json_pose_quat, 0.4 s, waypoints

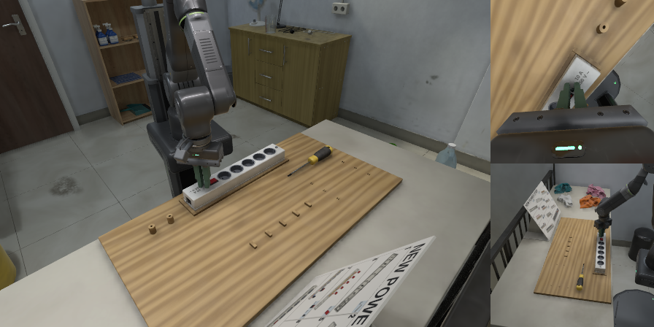R 434 -106 74, 0 0 -100, -67 -74 0, 7. Base. Camera 1012 -306 556, -71 41 -58, 52 86 -3
{"arm": {"position": [0.434, -0.106, 0.074], "rotation": [0.002, 0.934, -0.357, -0.002], "gripper": 0.007}, "base": [0.000, 0.000, 0.000]}

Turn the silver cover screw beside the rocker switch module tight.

{"arm": {"position": [0.430, -0.108, 0.074], "rotation": [0.000, 0.769, -0.640, 0.001], "gripper": 0.000}}
